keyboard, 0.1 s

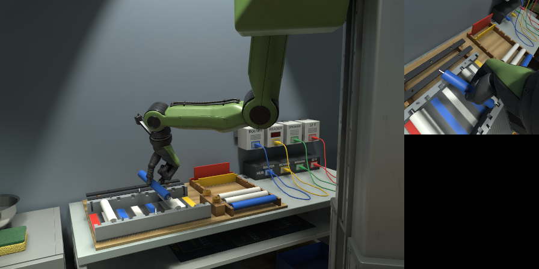R -155 328 1002, -44 89 -11, 64 40 66, 10, tips 16 30 124, 16 64 125, 7 45 63, -10 43 56. Base. Camera 437, 0 18 98, 100 3 0

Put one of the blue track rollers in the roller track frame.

> a15 f4 s10 k2 e3 l1 x10
